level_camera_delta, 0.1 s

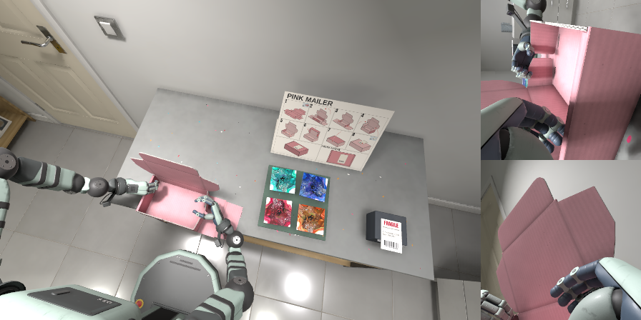R -173 935 197, -97 1 24, 21 -42 88, 30, tips 12 17 104, 18 61 106, 3 60 105, -10 61 101. L -377 949 289, 18 83 53, -95 1 30, 32, tips 12 -17 105, 17 -62 105, 3 -62 105, -11 -62 102. Base. Camera 1819, 0 92 39, 100 0 0

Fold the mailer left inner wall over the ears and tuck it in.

R499504499499499501502t498499500i500500500m500501500r499500501 L504466496483496505519t500511500i500490500m500490500r500489500 B500500500
